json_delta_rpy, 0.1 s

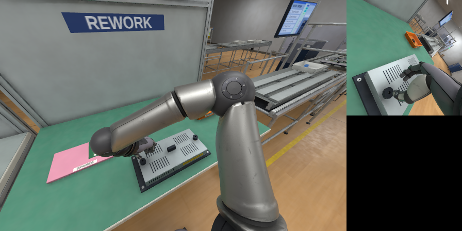R 408 -64 902, 4 3 -100, 32 -95 -2, 33, tips 12 16 104, 19 62 105, 5 62 105, -8 34 51. Base. Camera 126 -40 1307, 68 -36 -63, -47 -88 0

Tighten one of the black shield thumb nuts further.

{"arm": {"position": {"x": 5.8, "y": -20.5, "z": 6.6}, "rotation": {"roll": 1.4, "pitch": -1.7, "yaw": 2.6}, "grip": 0.75, "thumb": {"thumb_x": 0.2, "thumb_y": -2.7, "thumb_z": 0.5}, "index": {"index_x": 0.0, "index_y": 3.2, "index_z": 0.0}, "middle": {"middle_x": 0.0, "middle_y": 3.0, "middle_z": 0.1}}}
